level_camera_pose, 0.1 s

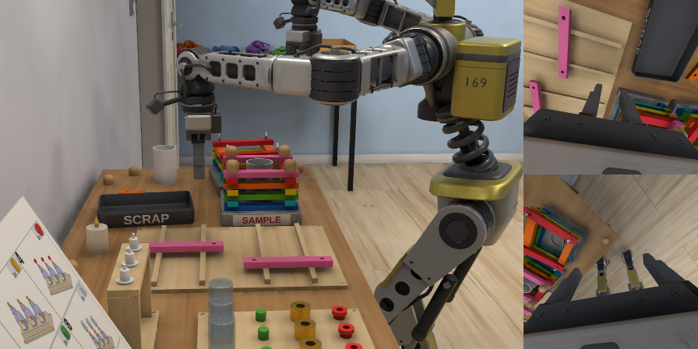R 109 266 1833, 0 100 0, 50 0 87, 110. L -121 381 1345, 0 100 0, -10 0 99, 32. Base. Camera 509, 0 28 96, 100 -1 0
R527567708500600500550500587110 L470595586500600500490500599032 B500500500

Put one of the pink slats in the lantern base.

L468599574500600500491500600032
